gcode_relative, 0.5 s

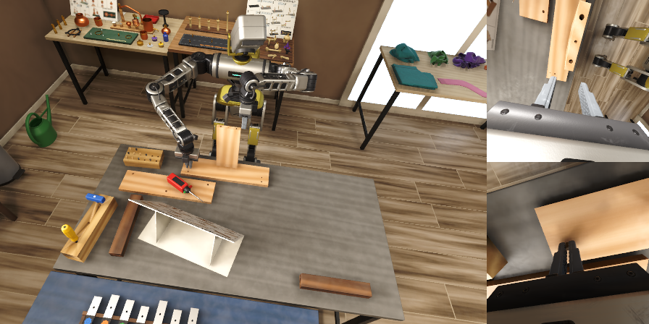R 501 -191 796, 0 0 -100, 0 100 0, 6. L 452 68 1102, 0 0 -100, -100 0 0, 42. Base. Camera 1333 105 1921, -63 -2 -78, -12 99 8

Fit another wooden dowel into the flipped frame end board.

T1 G91 G1 X0.0 Y0.1 Z0.6 A0.0 B-0.3 C-0.1 S21.1
